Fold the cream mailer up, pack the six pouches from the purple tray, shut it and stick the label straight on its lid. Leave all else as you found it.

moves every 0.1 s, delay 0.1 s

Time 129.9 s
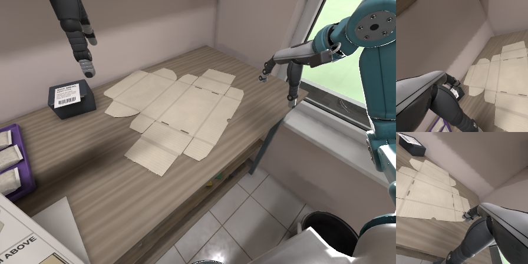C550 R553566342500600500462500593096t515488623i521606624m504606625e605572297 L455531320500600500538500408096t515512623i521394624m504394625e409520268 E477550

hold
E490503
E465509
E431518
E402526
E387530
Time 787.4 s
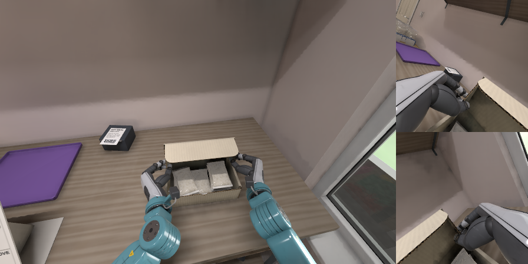C540 R531610344439527575577498564005t515539623i519560628m504559627e573617230 L475611337538526589592502460004t514460624i523440628m503442627e430617235 E496540

R492516494e505499495 L509514498
Re505499501 L508508501
R492507499
hold
hold
R495511498 L506510500
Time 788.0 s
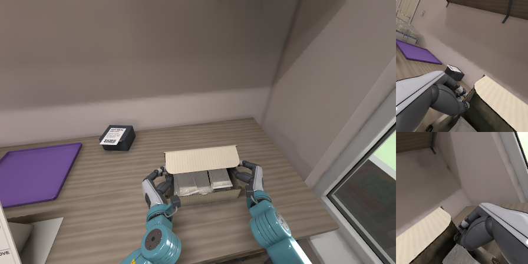C540 R531614342439527574577498564006t515538623i519560628m504558626e573616227 L476615334538526589592502460004t514460624i523440628m503442627e430617233 E496540

R498516497 L503514498
R501514497 L500513498497505499500
R503510499 L498509500e487498500
R502507500 L499506501
L501504501
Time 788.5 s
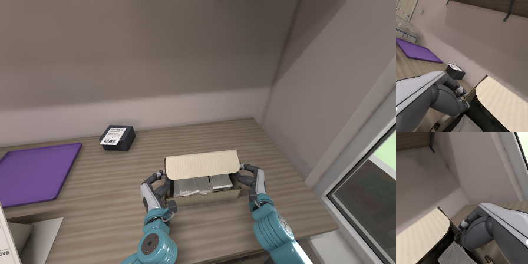C540 R534617340438527574576499565003t514539623i519557627m504557626e575616224 L474618333540526588591501458002t514460624i523441627m503443627e427617231 E496540

R497505500498498500500
Ri500478492m500492497
hold
hold
Rt500515495i497484494m500495498
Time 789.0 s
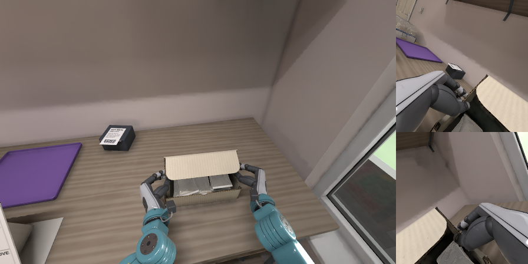C540 R534618340438527573576499565003t516538623i523556627m504555626e575616224 L474618333541527587591501458003t514460624i523442627m503443626e426616231 E496540

Rt499505499i498495499m500499500
Rt499500500i499501500m500501500
Rt500499500i500501500m500502500
Rt500499499i500501500m500503500
Rt500499499i500502500m500503500
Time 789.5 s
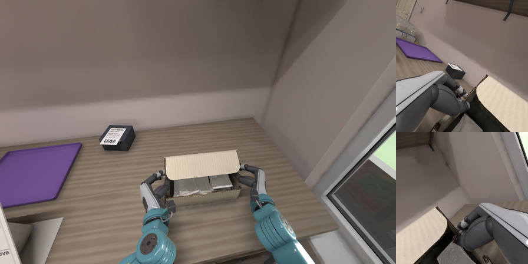C540 R534618340437527573575500566007t516535624i522558628m504556626e576616225 L474618333541527587591501457003t514460624i523442627m503443626e426616231 E496540

Rt500496500i500509501m500506500
Rt500488500i500515498m500511500
Rt499481500i499523495m500515500
Rt499480500i499526492m501517500
Rt500488501i499514498
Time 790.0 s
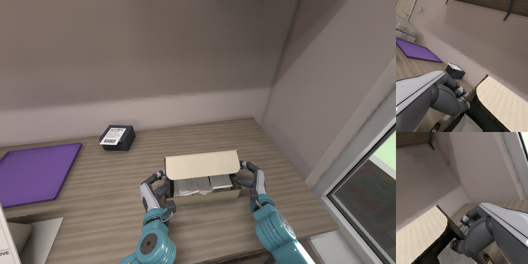C540 R533618340436528572575500566037t515520624i521574625m504571626e576616225 L474618333541527587590501457002t515460624i523442627m503443626e426616231 E496540

Rt500497501i500502502 Li497519493m502509496
Rt500502500i500494503
hold
hold
hold
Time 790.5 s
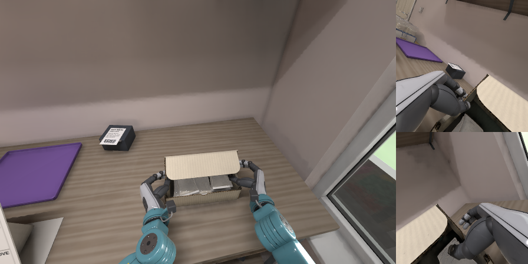C540 R533618340436528572575500566050t515515624i521580625m504580626e576616225 L474618333541527587590501457002t516460624i521442627m505443627e426616231 E496540

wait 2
R502500499
R509499490e510496491
R517497481e519493482
R522494478500498499500 Lt501479491
R522491481499494498500
R519486490498489496500
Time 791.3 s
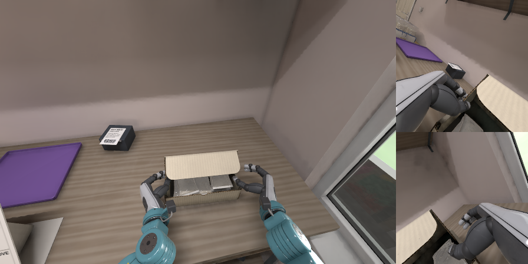C540 R539617333436529571574500567050t515515624i521580625m504580626e584613219 L474618333541527587590501457002t516460624i521442627m505443627e426616231 E496540

R515483499498485494500
R512481504498483493500
R510480506498482492500
R505478507498482492500
R499476508497483491500
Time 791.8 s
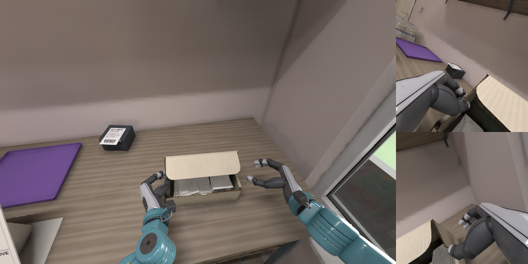C540 R547608331423539551553495585050t515515624i521579625m504580626e615594229 L474618333541527587590501457002t515460624i521443627m505443626e426616231 E496540

R493472509498484490500
R488469510498485489500
R481467511498486489500
R475468511499486488500e495484539
R468473508499486487500e486498540
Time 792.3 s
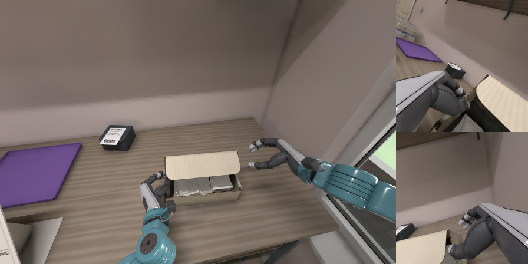C540 R541594335421555526526492596050t515515624i521579625m504580626e628570251 L474618333541527587590501457002t515460624i521443627m505443626e426616231 E496540

R463479504498486486500 Lt500479491i499517493m500509496
R458488499498487485500
R456496495498489484500
R454503493498490484500
R454507491498491484500 Li497516494
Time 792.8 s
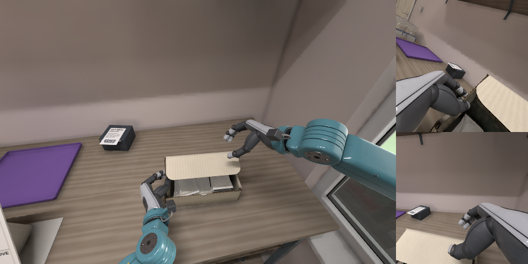C540 R522586336435575505500492600050t515515624i521579625m504580626e615572274 L474618333541527587590501457002t515460624i523443627m504444626e426616231 E496540

R462508493499493488500
R473508496499495492500
R486505498
hold
R500500500500500500500
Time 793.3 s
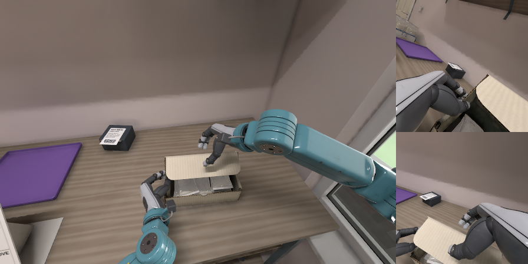C540 R505590332450587496487497599050t515515624i521579625m504580626e598575288 L474618333541527587590501457002t515460624i522443627m504443626e426616231 E496540

hold
hold
R498506502501501500500 Lt500489496i499508497m500504498
R495512504501502501500 Lt501500500i500501500m500501500
R493515505501503501500 Lt500501500i500499500m500499500
R493514504502503501500e495506499 Lt500501500i500499500m500498500
